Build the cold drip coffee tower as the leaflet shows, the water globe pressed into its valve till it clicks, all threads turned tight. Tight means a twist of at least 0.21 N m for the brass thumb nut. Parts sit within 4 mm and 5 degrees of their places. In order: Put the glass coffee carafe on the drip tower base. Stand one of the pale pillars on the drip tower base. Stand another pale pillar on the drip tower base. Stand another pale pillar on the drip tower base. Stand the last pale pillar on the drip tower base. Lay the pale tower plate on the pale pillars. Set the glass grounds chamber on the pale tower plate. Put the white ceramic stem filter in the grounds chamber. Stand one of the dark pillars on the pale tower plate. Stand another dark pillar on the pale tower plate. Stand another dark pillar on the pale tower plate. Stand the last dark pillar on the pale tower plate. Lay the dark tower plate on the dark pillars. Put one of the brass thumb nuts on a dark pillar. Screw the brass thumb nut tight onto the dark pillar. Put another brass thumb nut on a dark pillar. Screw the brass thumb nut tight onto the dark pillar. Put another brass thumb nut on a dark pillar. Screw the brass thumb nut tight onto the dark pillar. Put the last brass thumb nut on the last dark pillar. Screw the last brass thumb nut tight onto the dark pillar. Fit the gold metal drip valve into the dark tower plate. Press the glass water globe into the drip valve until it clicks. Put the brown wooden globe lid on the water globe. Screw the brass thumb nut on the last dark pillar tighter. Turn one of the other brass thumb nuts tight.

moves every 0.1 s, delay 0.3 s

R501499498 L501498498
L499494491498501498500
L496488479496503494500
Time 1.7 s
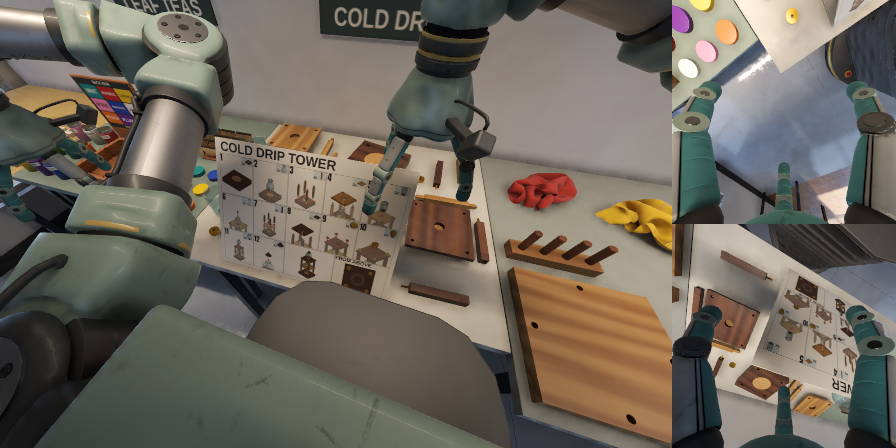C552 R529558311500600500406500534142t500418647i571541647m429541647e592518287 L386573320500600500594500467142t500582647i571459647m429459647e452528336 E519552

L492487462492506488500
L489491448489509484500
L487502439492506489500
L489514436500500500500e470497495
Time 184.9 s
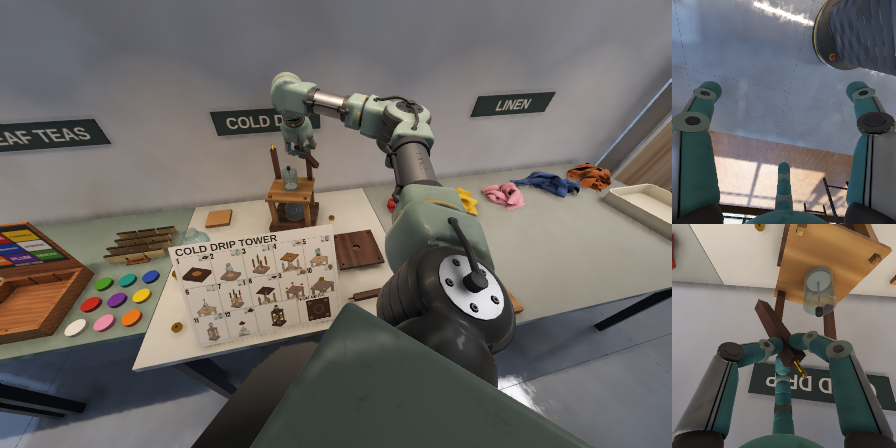C543 R472584427498582557407477530013t500490644i515507645m485507645e537546362 L413582122500600500555500583142t500582647i571459647m429459647e382526183 E443543

R468463488494548525500
R467466488494548524500
R463472487495545522500t500500499
R459481486496540519500m517498492
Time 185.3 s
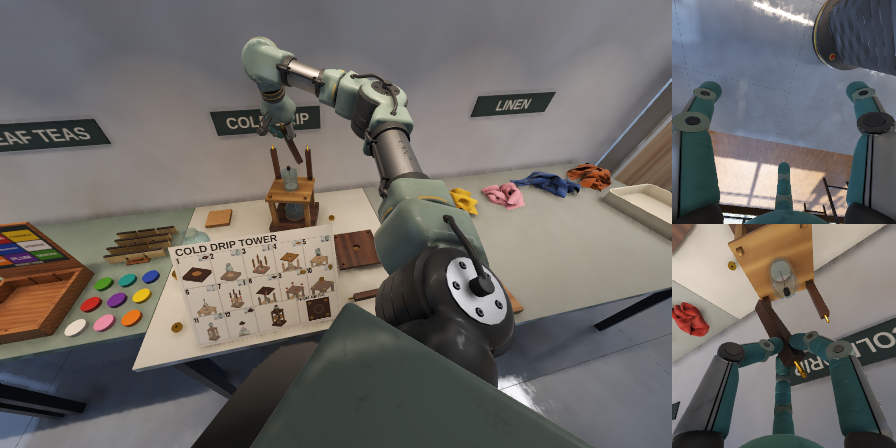C543 R461571424501587550445459572013t500490644i515507645m485507645e523537361 L413582122500600500555500583142t500582647i571459647m429459647e382525183 E443543

R457507486497527513500
R461534487499515507500t500500501
R471558491
R483569495i483498492
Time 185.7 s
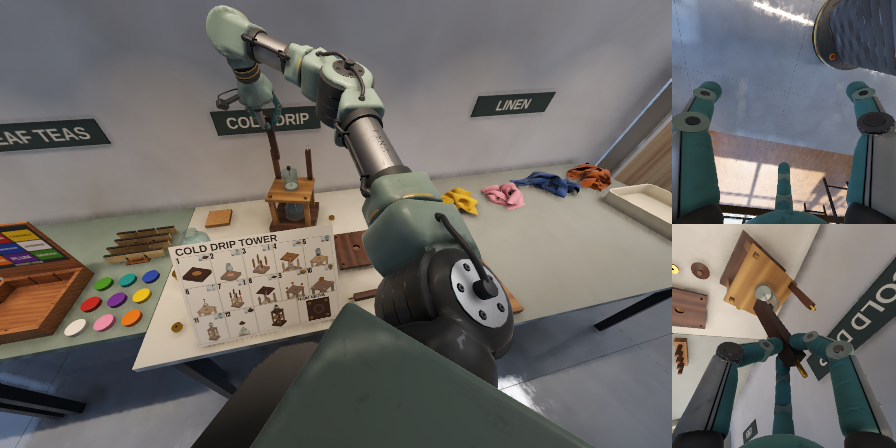C543 R449563420503590544496456590013t500490643i515507645m485507645e506529357 L413582122500600500555500583142t500582647i571459647m429459647e382525183 E443543

R494567498
R500557499e503525506
R502536499e499516504
hold
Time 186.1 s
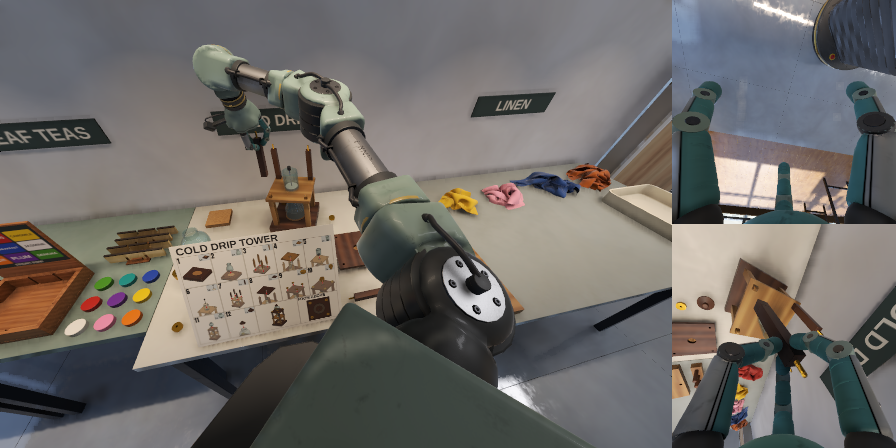C543 R440580417504590543505457590014t500489645i515507645m485507645e498535356 L413582122500600500555500583142t500582647i571459647m429459647e383525183 E443543

R501505498
hold
hold
Ri483499492
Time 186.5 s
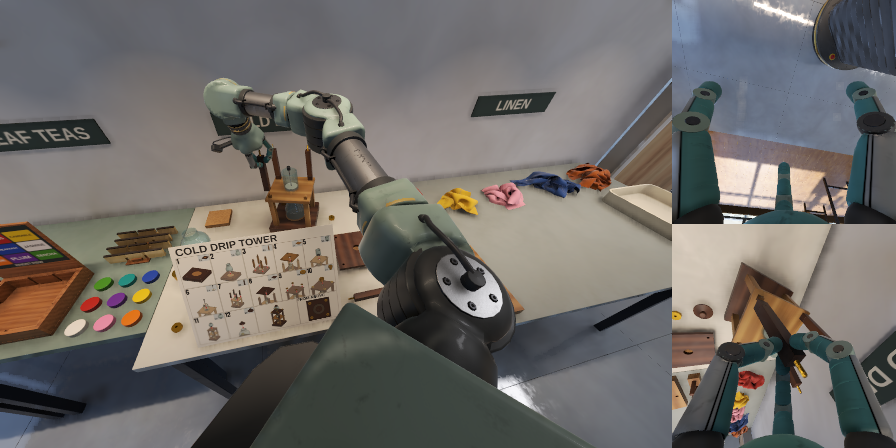C543 R439593417503590543505457590014t500489645i515507645m485507645e500542357 L413582121500600500555500583142t500582647i571459647m429459647e382525183 E443543

R502501499501500500500
R502506499503500500500
R502510498505500500500i483498492m518499492
R501511498506500501500
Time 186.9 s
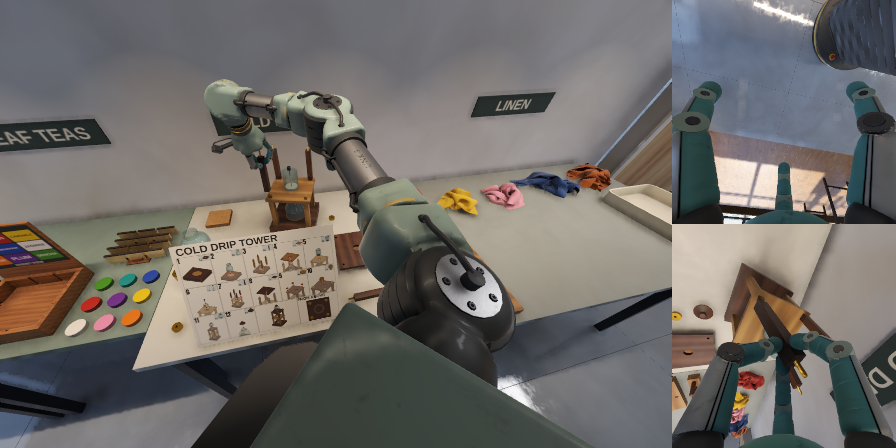C543 R439593417503590543505457590014t500489645i515508645m485507645e500542358 L413583122500600500555500583142t500582647i571459647m429459647e382525183 E443543

R501509498505499501500
R501507498504500500500
Rm517498492
hold
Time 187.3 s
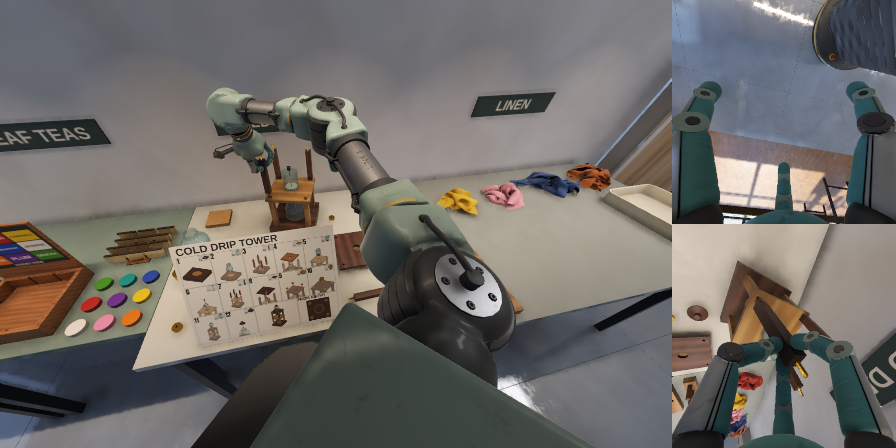C543 R439596417503588548505452588014t500489645i515508645m485508645e502543358 L413583122500600500555500583142t500582647i571459647m429459647e382525183 E443543

R501499499
hold
hold
R502499499501499500500
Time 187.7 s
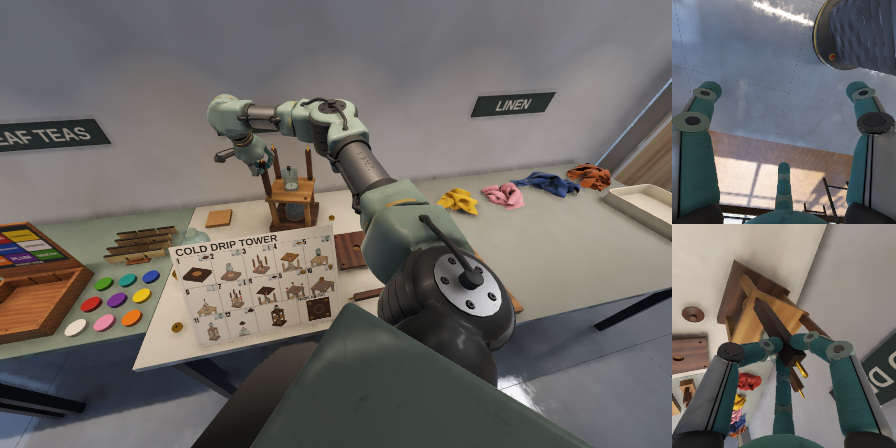C543 R439598417503587550505450586014t500489645i515508645m485508645e503544359 L413582122500600500555500583142t500582647i571459647m429459647e382525183 E443543

R502500499502499500500
R502502499
R501504499
R501506499
R501507499
R501507499
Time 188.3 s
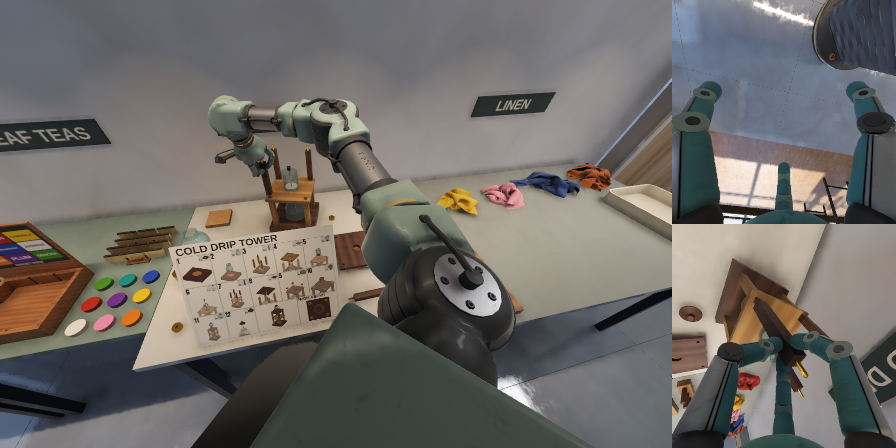C543 R440598417503586551504449586014t500489645i515508645m485508645e503544359 L413582122500600500555500583142t500582647i571459647m429459647e382525183 E443543

R501507499
R501506499
R501504499
R501502499
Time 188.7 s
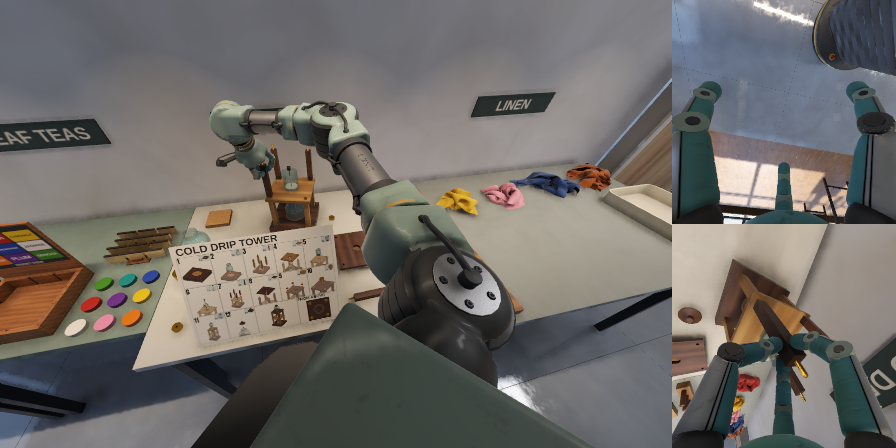C543 R439601417503586551504448586014t500489645i515508645m485508645e503546359 L413583122500600500555500583142t500582647i571459647m429459647e382525183 E443543

hold
hold
hold
Ri488497495m512497495
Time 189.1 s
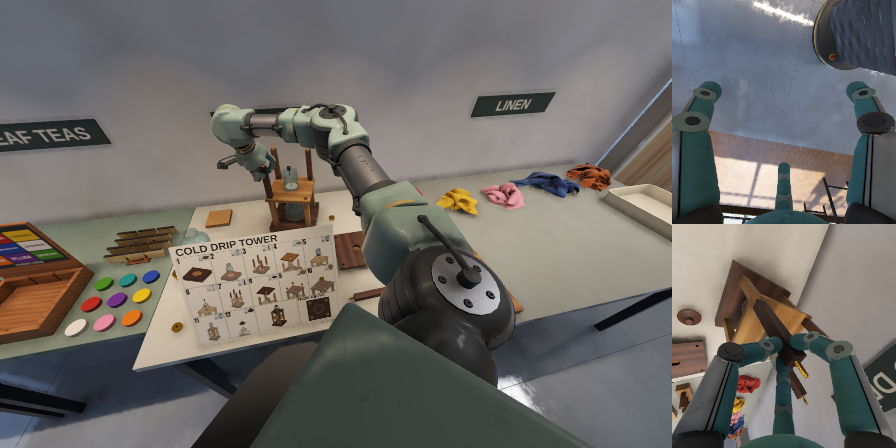C543 R439603417503586552504448585014t500489645i515508645m485508645e503547359 L413583122500600500555500583142t500582647i571459647m429459647e382525183 E443543

Ri496499498m505499498
Rt500499500i501500500m499500500
Rt500497500i502501500m498501500
Rt500496500i502502500m497502500
Rt500495500i503502500m497502500
Rt500488501i507505500m493505500
Rt500489502i506504501m495504501
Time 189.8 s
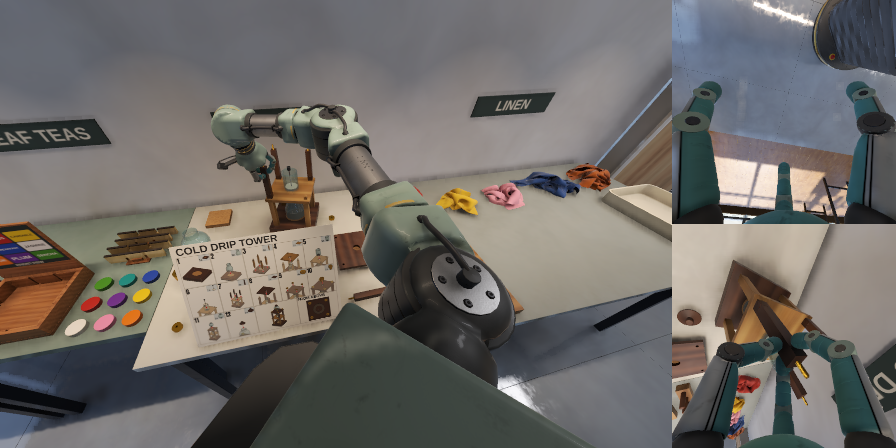C543 R439603417503586552504448585017t500488645i517508646m483508646e503547359 L413583122500600500555500583142t500582647i571459647m429459647e382526183 E443543

Rt500491502i503503501
Ri501501501
hold
R501495497t500499500
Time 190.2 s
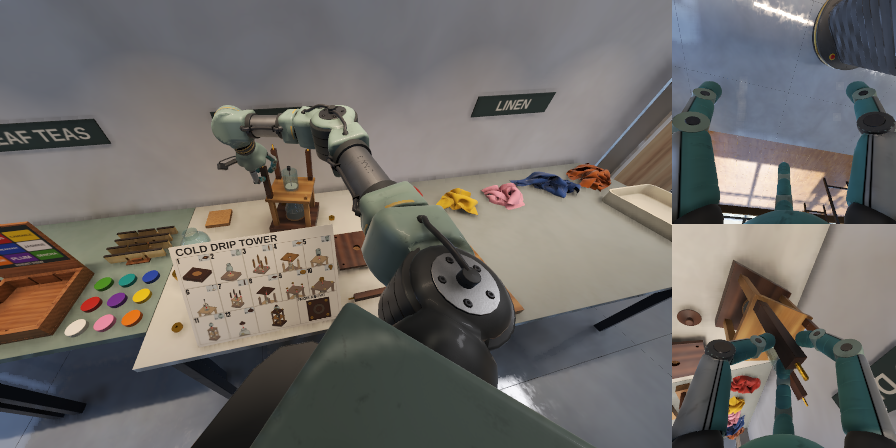C543 R439603417503586552504448586033t500478646i522512646m478512646e503547359 L413582122500600500555500583142t500582647i571459647m429459647e382525183 E443543

R501491495
R501484492
R501478490
R501470487
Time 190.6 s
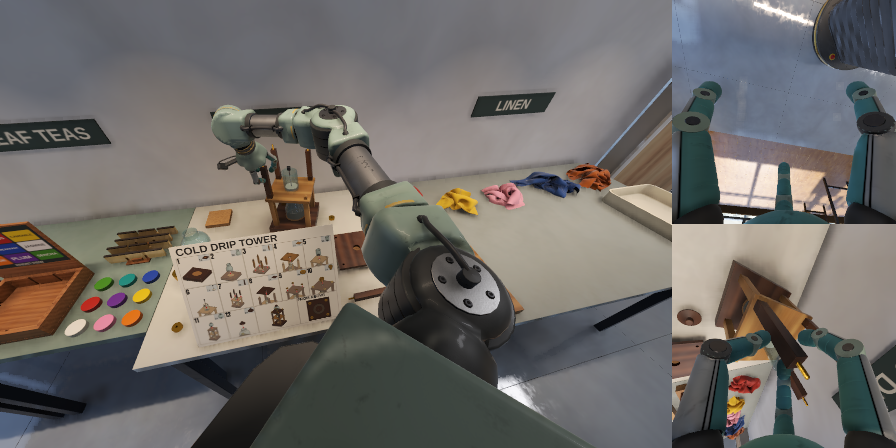C543 R439603417503586552504448586037t500474647i523513647m477513647e503547359 L413582122500600500555500583142t500582647i571459647m429459647e382525183 E443543

R502464483500499500500t500503500i497499500m503499500
R509461471498495496500t500504499i495497499m505498499
R517461458495491493500t500502500i498499500m502499500
R526467447493488490500t500504499i495497498m505497498
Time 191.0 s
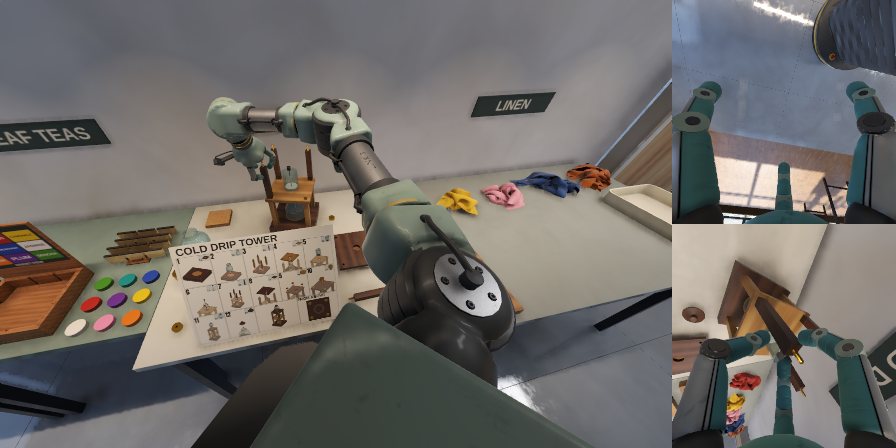C543 R439597415503586552504448585038t500473647i523513647m477513647e504544359 L413582122500600500555500583142t500582647i571459647m429459647e382525183 E443543

R530475442492486489500t500500501i501500500m499500500e526474499
R530486445493487490500e523480499
R526494453494490491500i502501501m498501501
R517499469495494494500t500499500
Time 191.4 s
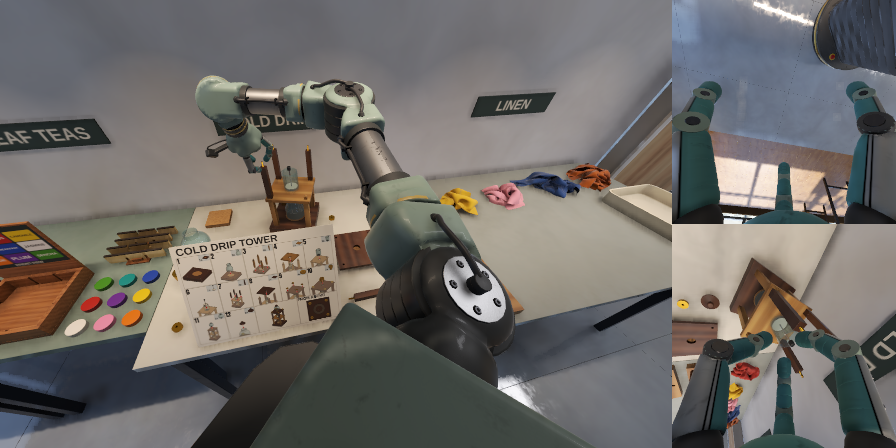C543 R443585403503587549494452587030t500477646i520512646m480512646e511536359 L413583122500600500555500583142t500582647i571459647m429459647e382525183 E443543

R509500484
R504499494
hold
hold
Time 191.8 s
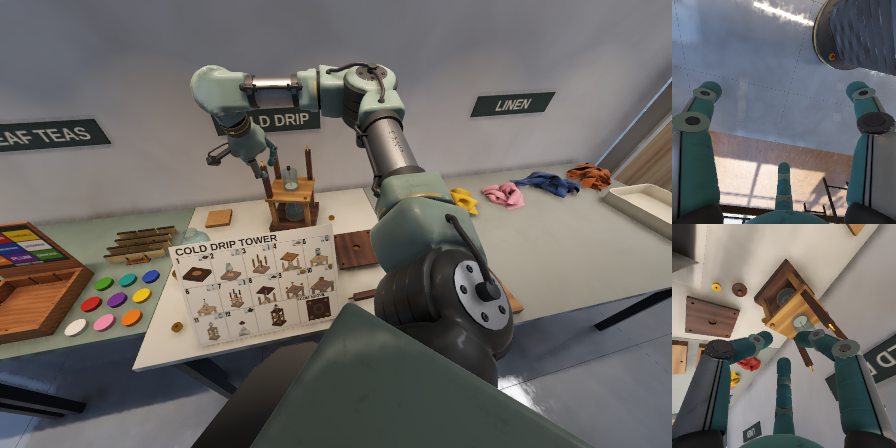C543 R451582388506590544479459589032t500476647i521512646m479512646e518530359 L413582122500600500555500583142t500582647i571459647m429459647e382525184 E443543

hold
B498497500
B492490500
B483479501
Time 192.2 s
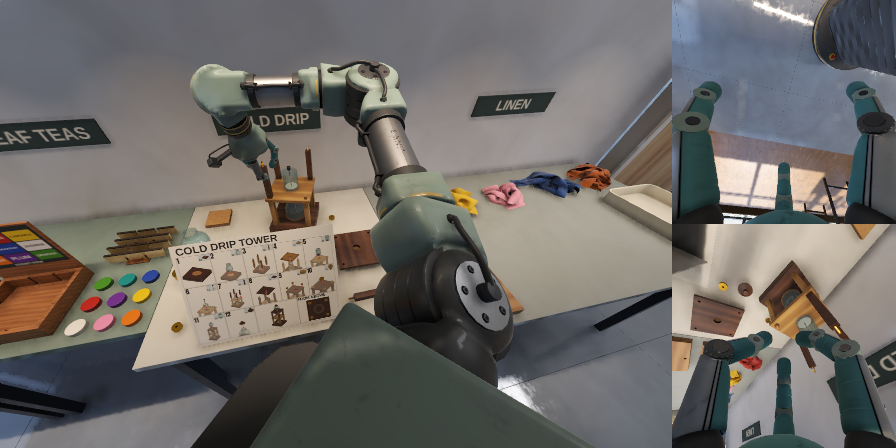C543 R452582386507590542478460589032t500476647i521512646m479512646e519530359 L413582122500600500555500583142t500582647i571459647m429459647e382525183 E443543

B474468501
B467460501
B463455501
B461453501
